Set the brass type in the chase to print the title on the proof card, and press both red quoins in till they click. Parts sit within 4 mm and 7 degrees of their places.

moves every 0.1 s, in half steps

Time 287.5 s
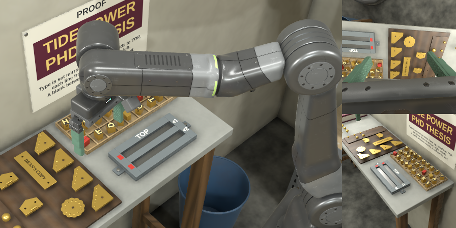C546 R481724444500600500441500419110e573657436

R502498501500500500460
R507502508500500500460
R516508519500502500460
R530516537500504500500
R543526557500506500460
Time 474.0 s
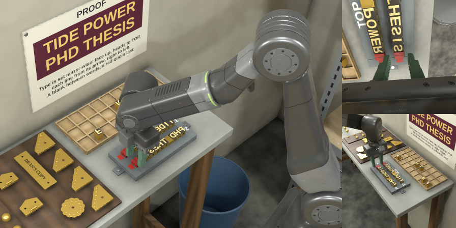C546 R500781477500600500568500427034e564661449

R509480514498538499500
R512476521500556500500
R515472526502570501500
R517468530500578500500
R517466530500580500500
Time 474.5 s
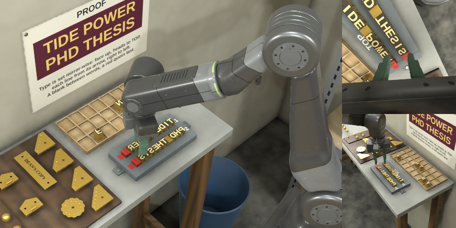C546 R503774483500600500522500402034e569659450

R516464532500580500500
R517464530500582500500
R517464530500582500500
R516468529500576500500
R514472525500566500500
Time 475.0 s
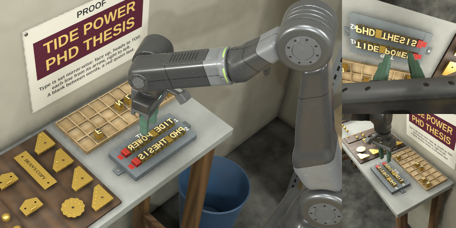C546 R507765491500600500450499413034e575657452

R511478518500550500500
R508486513500532500500
R505494506501516498500
hold
hold
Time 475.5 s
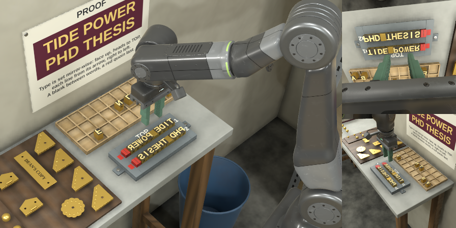C546 R509762494500600500429500430034e577657452

hold
hold
hold
hold
hold
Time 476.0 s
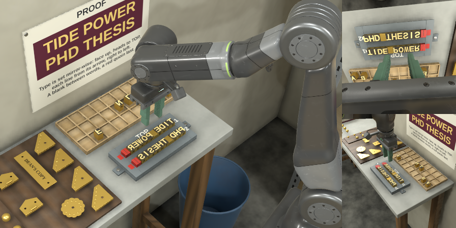C546 R509762494500600500429500430034e577657452

hold
hold
hold
hold
hold
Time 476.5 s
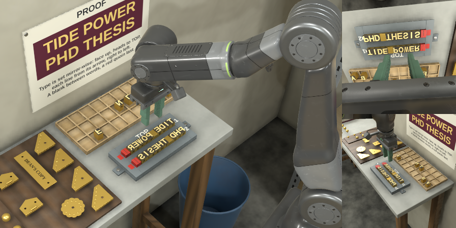C546 R509762494500600500429500430034e577657452

done
